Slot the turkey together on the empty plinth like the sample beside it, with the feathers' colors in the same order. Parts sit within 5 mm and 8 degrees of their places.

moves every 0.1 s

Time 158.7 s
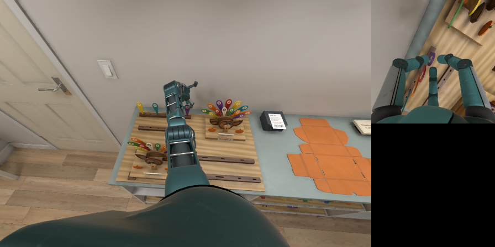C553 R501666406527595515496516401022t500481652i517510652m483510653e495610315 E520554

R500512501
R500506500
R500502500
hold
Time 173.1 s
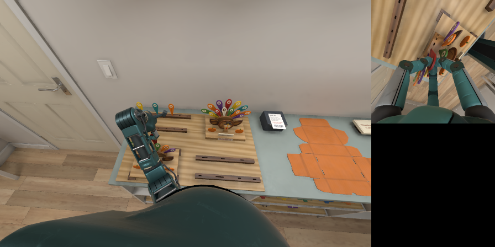C553 R460655343510599501495501400000t500489653i505503651m494503650e482637281 E520554

hold
Rt500518490i480489485m518489486
R500500500t500499500i499500500m501500500
Ri501500500m499500500
R500499500t500499500i501501500m499501500
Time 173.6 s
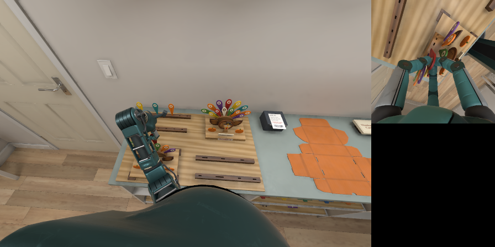C553 R460655343510599501495501400003t500486653i507504652m493504651e482637281 E520554

R500496500t500499499i501501499m499501499
R500490501t500498499i502501499m498501499
R499482504t500494499i509505500m492505501
R497477508501500501500t500494499i510506500m490506501
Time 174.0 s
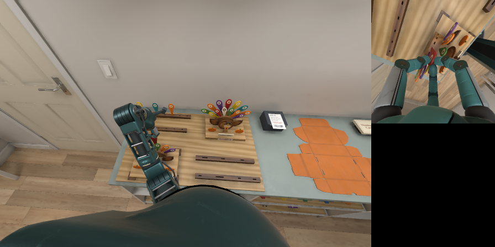C553 R460649344510600501495502400013t500482652i512507651m488507651e481635283 E520554

R492476519502499502500t500497500i507504501m493504502
R487477530503498502500
R482482542505497503500
R478486550506496505500
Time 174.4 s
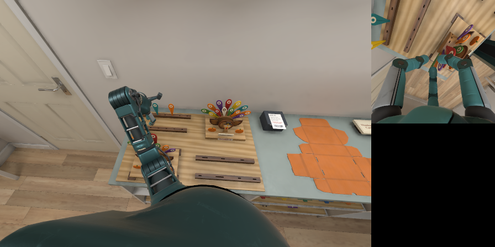C553 R453640359505600507498507400022t500480652i517510652m483510652e476627293 E520554

R476489552506496507500
R475491552506497508500
R475493552506497510500
R474494552506497512500
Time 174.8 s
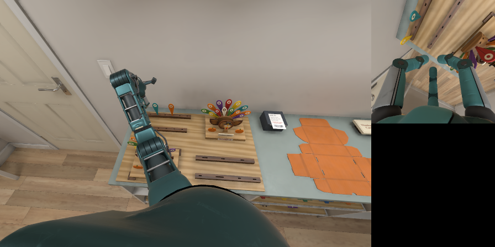C553 R441636382492599514502514401022t500481652i517510652m483510652e473615304 E520554

R474494551506498514500
R475493548506499516500
R479493542506500516500
R482493535505501515500
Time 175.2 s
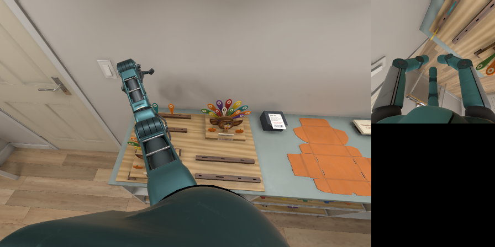C553 R430633402471594520499521402022t500481652i517510652m483510652e473600314 E520554

R487493527504502513500
R492493520503502511500
R495496510
hold
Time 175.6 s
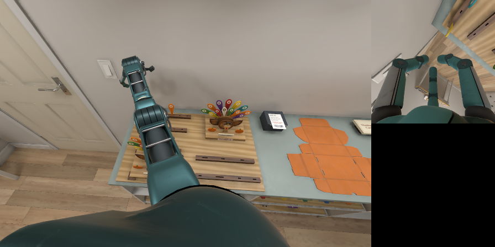C553 R426631409460589523495523403022t500481652i517510652m483510652e474591318 E520554

R500501500501500501500
hold
hold
hold
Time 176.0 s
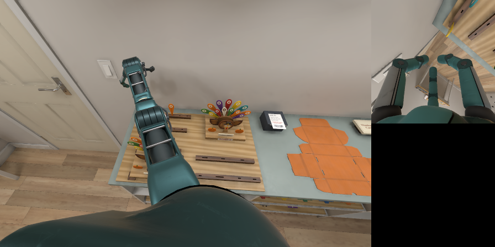C553 R426631409460588524495523403022t500481652i517510652m483510652e474592318 E520554

R500504500e499503500
R500510500e499509501
R500517500e500516500
R500522500e500519500
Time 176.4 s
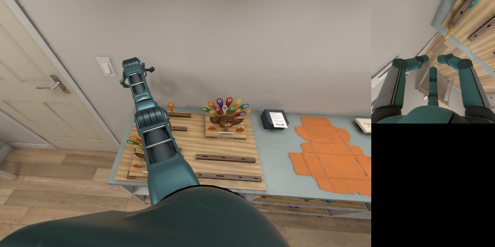C553 R426632409460588524495523403022t500481652i517510652m483510652e474591318 E520554

R500523500e500519500
R500519500e500518500
R500517500e500517500
R500517500e500517500
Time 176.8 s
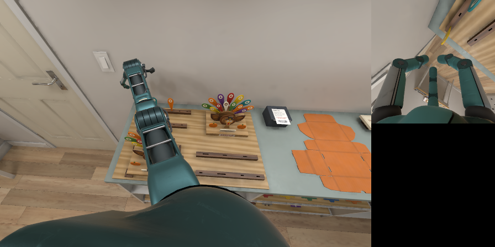C553 R426633409460588524495523403022t500481652i517510652m483510652e474591318 E520554

R500516500e500517500
R500517500e500518500
R500518500e500518500
R500518500e500518500
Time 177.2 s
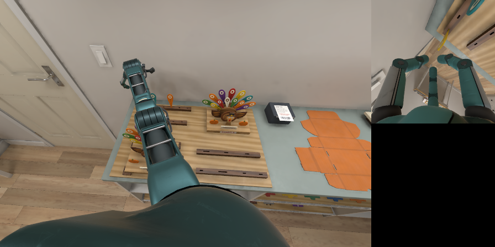C553 R426633409460588524495523403022t500481652i517510652m483510652e474591318 E520554

R500518500e500518500
R500517500e500518500
R501517500e500518500
R501513500e500517501
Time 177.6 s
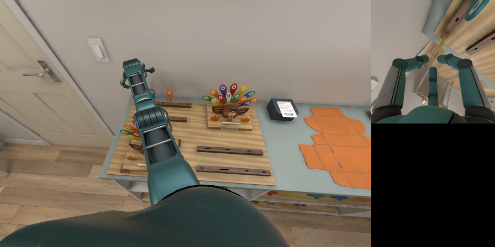C553 R426633409460588524495523403022t500481652i517510652m483510652e474592318 E520554

R500507500e500512501
hold
hold
hold
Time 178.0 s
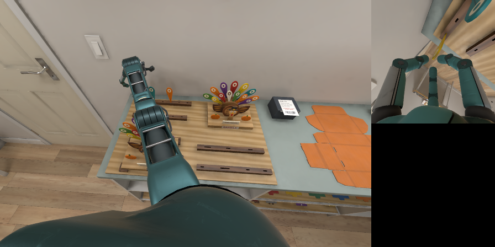C553 R426631409460588524495524403022t500481652i517510652m483510652e474592318 E520554

hold
R501510500
R501518501
R501518501
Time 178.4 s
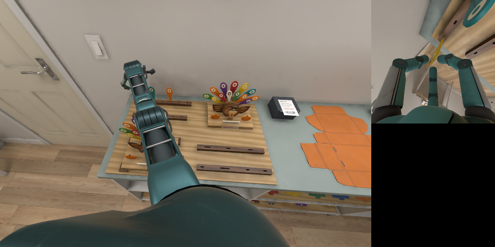C553 R426636409460588523495523403022t500481652i517510652m483510652e474592318 E520554

R500512501
R500507500
hold
hold
R500500500t500505500i496498500m504498500
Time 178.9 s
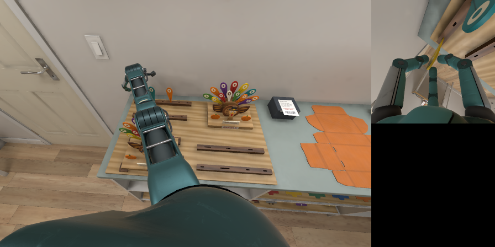C553 R426638410460588524495523403022t500481652i517510652m483510652e474592318 E520554

R500501500
Rt500505500i496498500
Rt500505500i496498500m504498500
Rt500505500i496498500m504498500
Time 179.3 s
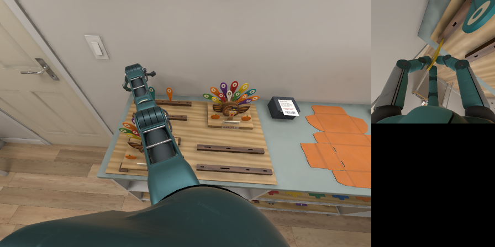C553 R426638410460588524495523403013t500486653i513508652m487508652e474592318 E520554

Rt500501500i496498500m504498500
R500498500i495497500m504498500
R500496500t500499499m504498500
R500492500i494497499m504498500
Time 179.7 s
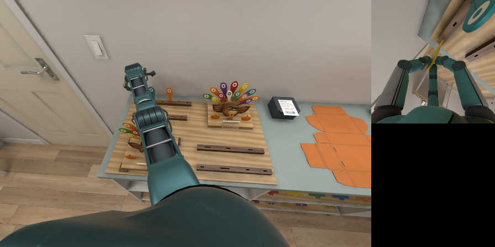C553 R426637410460588524494523403006t500486653i509505653m491505652e474592318 E520554

R500488500i495497499m504497500
R500484500t500507497i492495495m507496496
R502482499t500520489i477487482m521488483
R508479499499502502500t500530481i466480467m533481468
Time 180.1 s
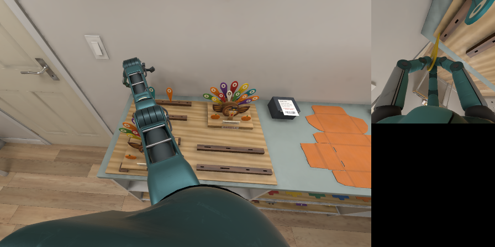C553 R426631410460588524495524403001t500488652i506503652m494503652e474591318 E520554

R516478499497503506500t500531478i464479462m535480463
R528478495495505511500m534480464
R539478489494506514500i465480464m534480465
R547478479494504516500
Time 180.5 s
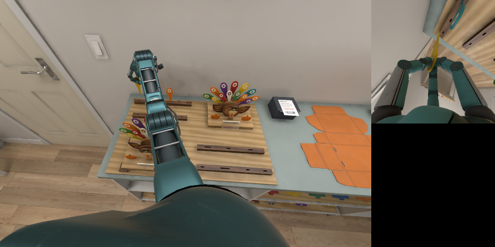C553 R438621407449583522484516402000t500489651i505503651m495503651e483599318 E520554

R550479469494502517500
R547482459495500515500
R543484452496498512500
R538488447497497509500
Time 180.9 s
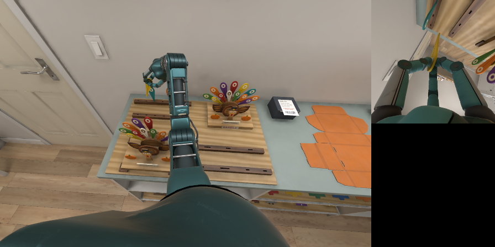C553 R458612391432571517481505402000t500489651i505503651m495503651e499614313 E520554

R533492445497496507500
R529496442498495504500
R526499441499494502500
R522504443499494501500
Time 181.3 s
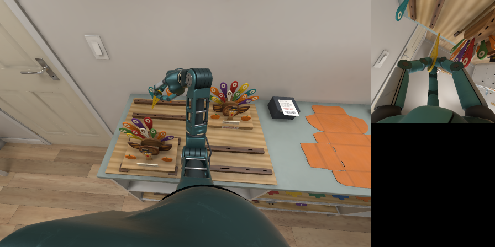C553 R470610369427567513485503401000t500489651i505503651m495503651e509625303 E520554

R517507447499495500500
R511509455499496499500
R507510464499496498500
R503512477
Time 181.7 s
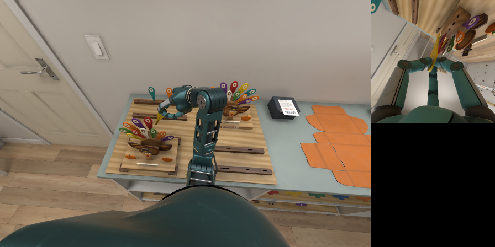C553 R478613346427568508492503400000t500489651i505503651m495503651e514633293 E520554

R499512487499498499500
hold
R499502499
hold
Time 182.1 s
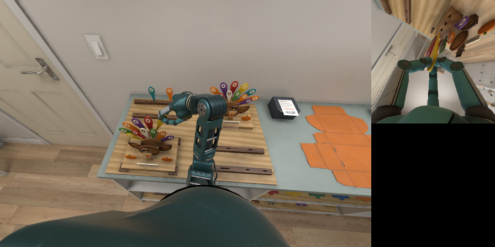C553 R478616342428569506493502400000t500489651i505503651m495503651e513635290 E520554

hold
R501504498
R501509497
R500510498
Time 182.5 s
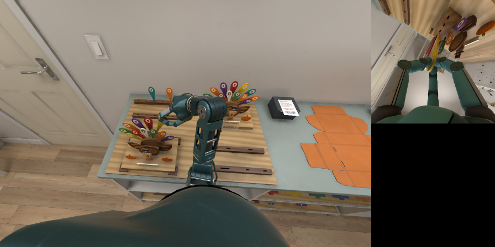C553 R478619341427569506493502400000t500489651i505503651m495503651e513636288 E520554

R499508500
R498506500
R498505500
R498503500
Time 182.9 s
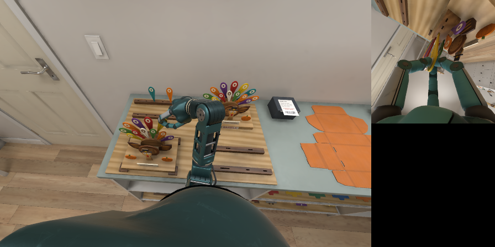C553 R477621341427569506493502400000t500489651i505503651m495503651e512638285 E520554

R499501500
hold
hold
R497506503498498499500
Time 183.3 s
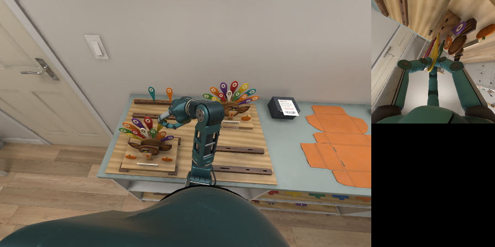C553 R477622342428569506494502400000t500489651i505503651m495503651e512638285 E520554

R494511505497497498500
R494512504498498499500
R495510502
R497506500
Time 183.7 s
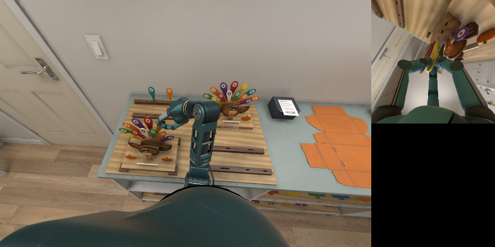C553 R475626343428570502496499400000t500489651i505503651m495503651e511638285 E520554

hold
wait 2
Rt500523486i471484475m528484476
R500500500t500508496i489494493m511494493
R500499500t500499500i501500500m499500500
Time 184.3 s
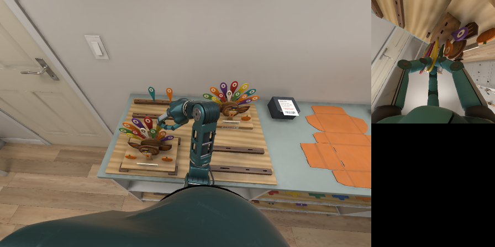C553 R475626343428570502496499400000t500488651i505503652m495503651e511639284 E520554

Rt500499500
R501496500t500499499i501501499m499501499
R503490500500499500500t500499499i501501499m499501499
R503482500501498499500t500495500i505503500m494503500
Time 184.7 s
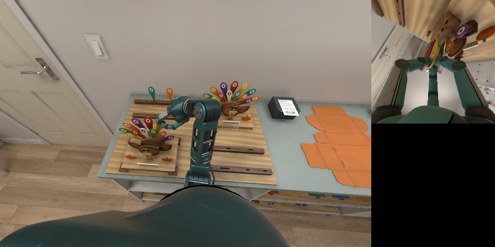C553 R475623343428570502497499400006t500485651i508505652m492505651e511638286 E520554

R501475501502497498500t500492500i509505500m491505501
R497469509502497499500i508505501
R493467520500498500500t500498501
R488470534498500501500t500502501
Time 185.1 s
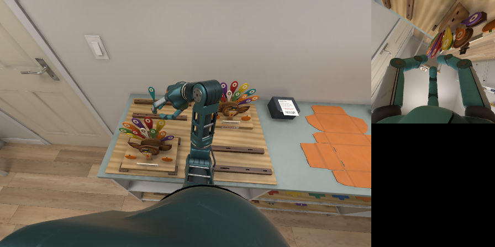C553 R474612347429571501501501400023t500478652i516509652m484509652e512629298 E520554

R482476546497501501500
R478485552498503501500
R476493553499504499500
R475500553499505496500
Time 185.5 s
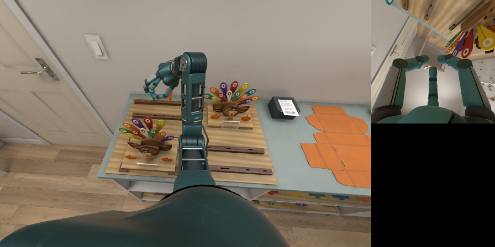C553 R463604371430571500497497400022t500480653i517510652m483510652e506616311 E520554

R475506553500505494500
R474514551502504491500
R474521549503504487500
R475527545504502482500
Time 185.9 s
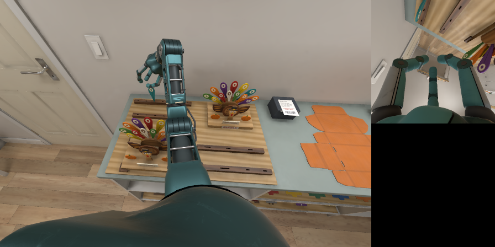C553 R452611393442581504492499400022t500481653i517510652m483510652e495603319 E520554

R478532541505500479500
R486535533506499478500
R495536525506499478500
R506530517504500484500
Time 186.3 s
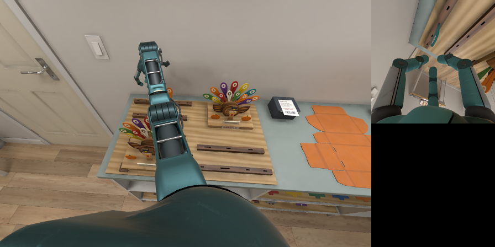C553 R447624405467594508495507400022t500481653i517510652m483510652e484590322 E520554

R514523511502501491500
R512521506501502496500
R505521503
R501518501501500499500
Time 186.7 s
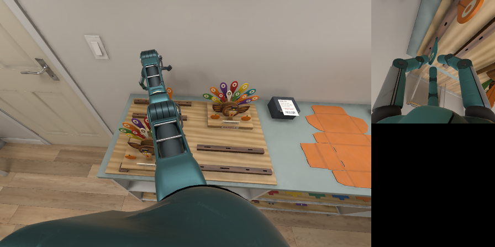C553 R451634408474596510495509401022t500481653i517510652m483510652e483589322 E520554

R500514501
R500508500
hold
hold
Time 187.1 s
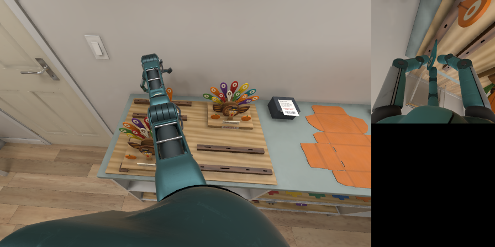C553 R451638408475596511495510401022t500481653i517510652m483510652e483591322 E520554

hold
R500501500t500503500i498499500m501499500
Rt500505500i496498500m504498500
Rt500505500
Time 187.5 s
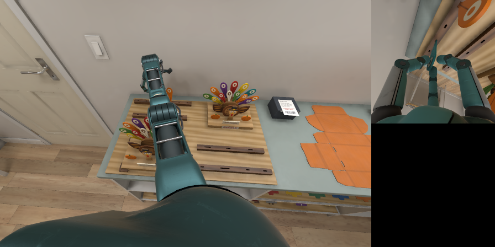C553 R451638408475596511495510401018t500483653i515509653m484509652e483591322 E520554

Rt500505500i496497500m504498500
R500500500t500505500i496497500m504498500
Rt500501500i496497500m504498500
R500498500i495497500m504498500
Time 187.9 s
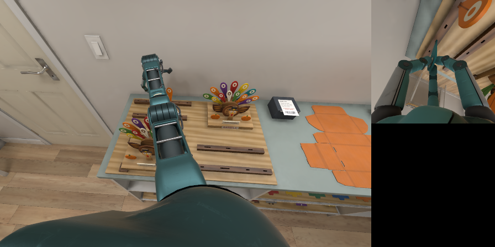C553 R451638408475596511495510401009t500487653i511506653m489506652e483591322 E520554

R500496500i495497500m504498500
R500491500i495497499m504497500
R500487500i499499499m505497500
R500484500t500503499i498499499m502499499
